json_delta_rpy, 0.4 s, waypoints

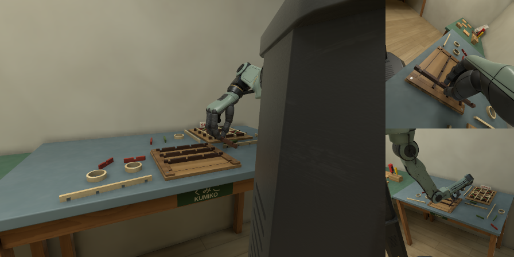R 493 180 90, 0 0 -100, -54 84 0, 5, tips 20 46 149, 31 69 150, 8 69 150, -13 49 72. Base. Camera -243 153 278, 96 18 -22, 18 -98 0

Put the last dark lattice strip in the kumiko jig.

{"arm": {"position": {"x": 0.1, "y": -0.1, "z": -0.2}, "grip": 0.00, "thumb": {"thumb_x": 0.6, "thumb_y": 5.5, "thumb_z": -1.5}, "index": {"index_x": -0.3, "index_y": -2.1, "index_z": -0.6}, "middle": {"middle_x": -0.2, "middle_y": -2.6, "middle_z": -1.0}, "ring": {"ring_x": 0.0, "ring_y": 0.0, "ring_z": -0.1}}, "base": {"forward": -17.4, "left": 0.0, "turn_left": 0.0}}
